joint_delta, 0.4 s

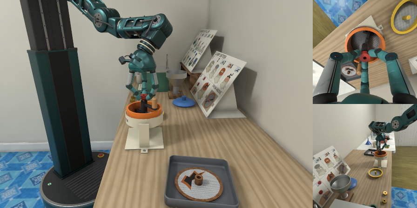R joints -4 49 43 -37 -108 -71, 597 -31 177, 1 0 -100, 38 93 0, 21, tips 0 -19 151, 16 9 151, -16 9 152. Torso joints 755. Base. Camera 1068 -532 412, -59 72 -36, 77 63 0

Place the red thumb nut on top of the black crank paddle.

R497486523489512454505t500497500i502502500m498502500 B500500500
